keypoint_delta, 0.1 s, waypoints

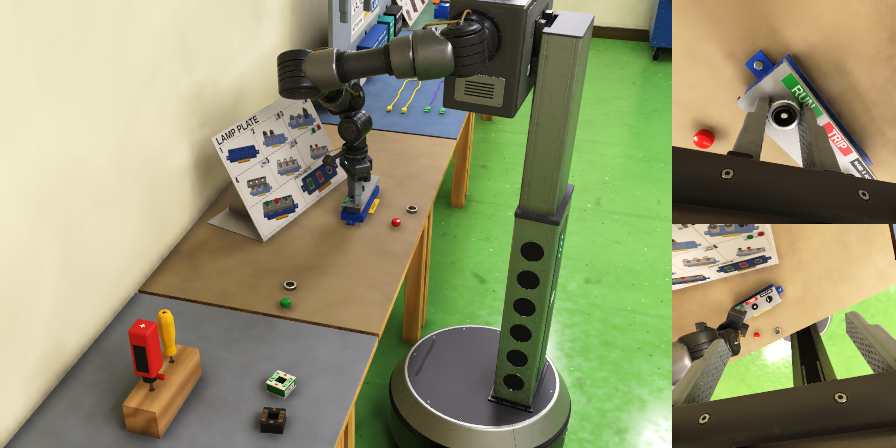R 50 664 2182, 0 100 0, 53 0 85, 110. L 46 1105 1960, 0 100 -1, -36 1 93, 29. Base. Camera 1166, 0 52 85, 100 0 0

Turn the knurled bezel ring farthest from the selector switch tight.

R500501500500500500499499501 L499500500512500476486501529 B500500500
